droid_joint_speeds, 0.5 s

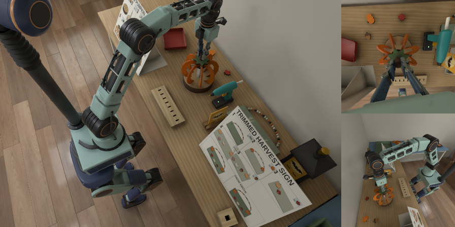R joints -18 35 -4 66 2 79 2, 594 156 217, 0 -1 -100, 22 -98 0, 19. Torso joints 285. Base. Camera 88 -495 1061, 22 43 -87, 89 -45 0

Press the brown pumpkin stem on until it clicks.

[0.00, 0.00, 0.00, 0.01, 0.00, -0.01, -0.02, 0.68, 0.000, 0.000, 0.000, 0.000]
